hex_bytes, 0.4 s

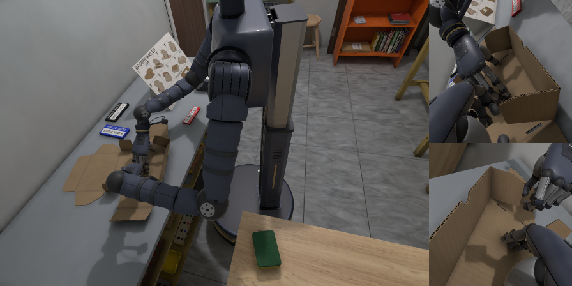R -395 809 664, -5 100 -4, -10 -5 -99, 96, tips 14 -18 119, 21 106 124, 5 105 125, -12 107 122, -28 105 102. L -397 770 525, -16 98 8, 5 9 -99, 17, tips 17 -24 106, 17 -69 108, 6 -44 80, -10 -40 65, -22 -39 58. Base. Camera 1583, -9 73 68, 99 12 0

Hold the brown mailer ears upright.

8008008008008008000688008008008008008007FC7F680C8008008008008008004858006B57FC8C3807D1B80080080080080080080080F7B38008008007FF80080E800800800
